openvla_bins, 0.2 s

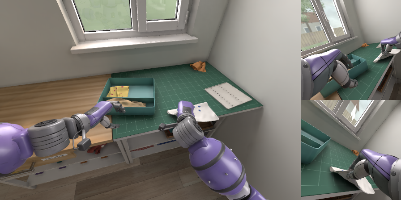R 147 66 563, 12 34 93, 24 -92 31, 0, tips 14 39 126, 19 53 126, 4 53 126, -13 47 122. L -126 73 466, 40 41 82, -24 91 -33, 46, tips 15 -17 124, 21 -77 125, 4 -77 125, -13 -78 122. Base. Head 2 45. Camera 513, 0 -71 -71

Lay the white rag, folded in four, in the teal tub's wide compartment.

130 112 123 117 124 128 0 128 128 128 128 128 128 128 128 128 128 128 128 128 128 128 128 128 128 121 128 128 128 128 128 128 128 128 128 128 128 128 128 128 128 128 128
